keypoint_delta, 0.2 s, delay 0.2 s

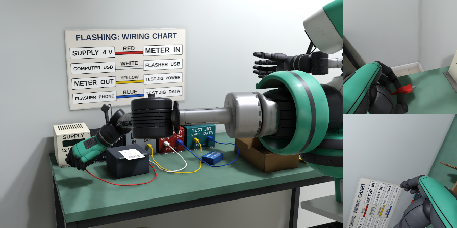R 295 150 1352, -95 -11 29, 22 39 89, 96, tips 15 -12 123, 21 106 124, 4 106 125, -13 107 122, -28 104 102. L -297 479 1191, -26 88 39, 87 4 49, 2, tips 18 -35 106, 19 -57 108, 6 -46 62, -10 -43 56, -22 -42 51. Base. Camera 527, 0 25 97, 100 0 0

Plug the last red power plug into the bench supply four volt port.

R500500500 L492504574512500505517500514t503477483i505522483m500500499r500500500l500500500 B500500500
